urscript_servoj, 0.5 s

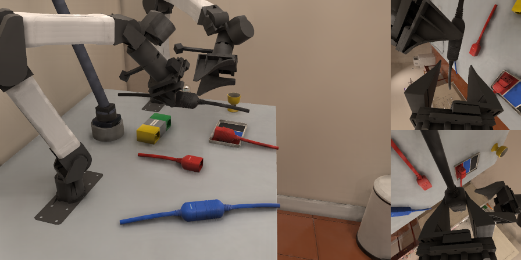R joints 54 -22 118 44 100 56, 236 -42 976, 50 42 -76, -5 89 45, 38. L joints 27 -2 110 35 41 43, 291 15 1001, 0 -85 -52, 2 52 -85, 62. Camera 523 -865 1358, -23 85 -48, 96 27 2
servoj([0.9502, -0.3782, 2.0624, 0.7638, 1.7386, 0.9700]) # right
rq_move(127) # right
servoj([0.4705, -0.0291, 1.9165, 0.6150, 0.7084, 0.7586]) # left
rq_move(43) # left

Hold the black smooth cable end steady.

servoj([0.9534, -0.3759, 2.0545, 0.7634, 1.7337, 0.9756]) # right
rq_move(162) # right
servoj([0.4770, -0.0274, 1.9208, 0.5738, 0.7077, 0.7809]) # left
